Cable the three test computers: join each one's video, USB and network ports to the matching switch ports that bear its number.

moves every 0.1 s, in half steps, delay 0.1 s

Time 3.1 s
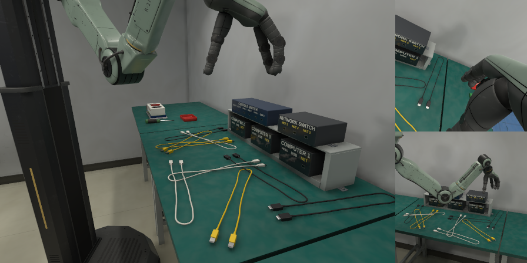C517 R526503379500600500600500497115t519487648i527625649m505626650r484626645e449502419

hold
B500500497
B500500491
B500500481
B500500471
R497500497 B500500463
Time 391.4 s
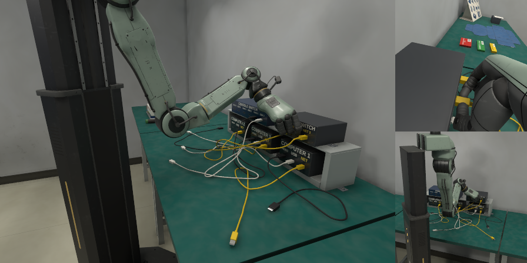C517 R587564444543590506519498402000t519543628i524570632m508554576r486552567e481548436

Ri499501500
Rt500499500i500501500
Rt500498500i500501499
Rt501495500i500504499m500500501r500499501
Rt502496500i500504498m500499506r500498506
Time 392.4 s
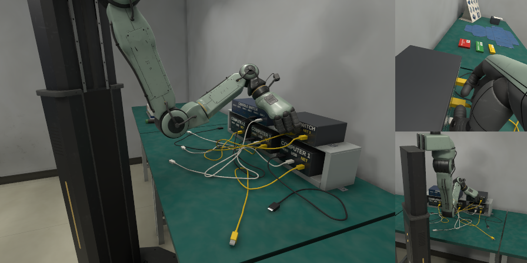C517 R585560444543590506520497402009t522536629i523577631m508552588r487548578e480548436

R457458484
R464468487m500500501r500500501
R476480491
R489492496
hold
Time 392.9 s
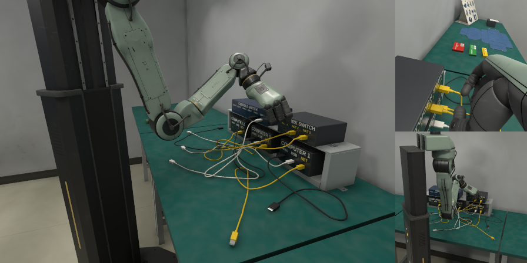C517 R575552440543590506520498402011t522535628i524578631m508552590r487548580e476549434

hold
hold
R500494500
R500480500e502482501
R500466500e502464501
R500454500e502456501
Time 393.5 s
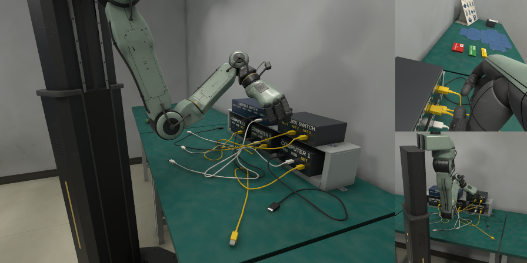C517 R575550440543590506520497402011t522535628i524578631m508552590r487548580e476548435

R500450500e506456502
R500456500e504458501
R500460500e502460501
R500462500e500460500
R500462500e500460500
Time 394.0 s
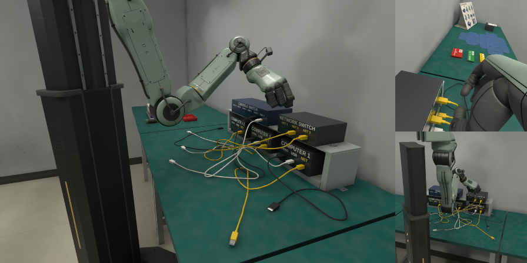C517 R575537440543590506520497402011t522535628i524578631m508552590r487548580e477536435

R498462499e500460500
R498462499e500460500
R500466500e496460499
R500478500e494466498
hold
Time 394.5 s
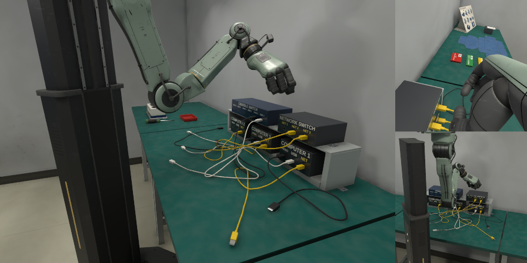C517 R575526440543590506520497402011t522535628i524578631m508552590r487548580e476525435

hold
hold
hold
hold
R485504484500508500500
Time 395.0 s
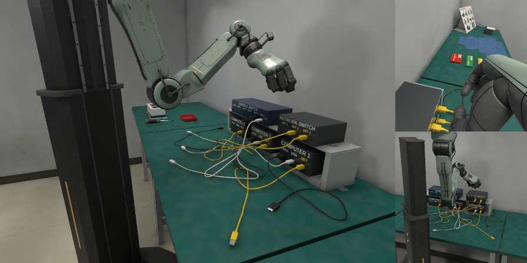C517 R575526440543590506520497402011t522535628i524578631m508552590r487548580e476523434

R467512467500514500500
R451524448500522500500
R439532433502528501500
R438540426502532501500
R441548427502534501500
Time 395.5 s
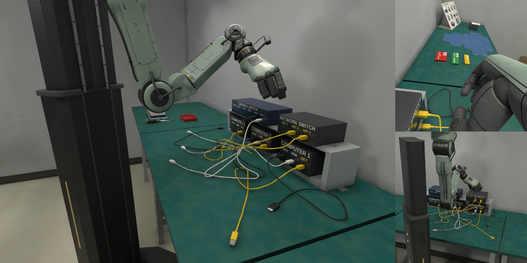C517 R565530429544590500504498400011t522535628i524578631m508552590r487548580e468525430

R444552431502534501500
R446554431500534500500
R448554432499534502500
R450556433501536503500
R455556437502536501500
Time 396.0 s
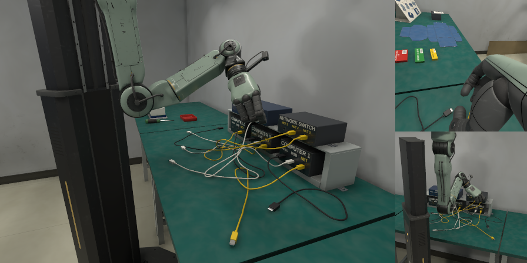C517 R550545409542590488472500404011t522535628i524578631m508552590r487548580e454527423

R458556440500536500500
R459556442500538500500
R462552446502538501500
R467552450502536501500
R469552452499536502500
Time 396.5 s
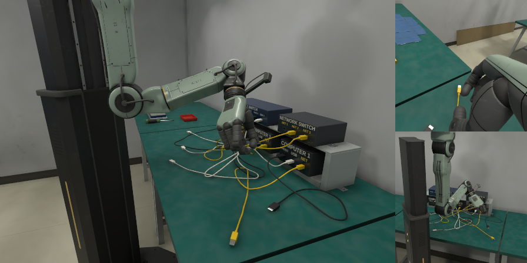C517 R537561391535590476440502420011t522535628i524578631m508552590r487548580e449527422

R470552455499536502500
R472550456502536501500
R473550456502536501500
R475552457500536500500
R478554460500536500500
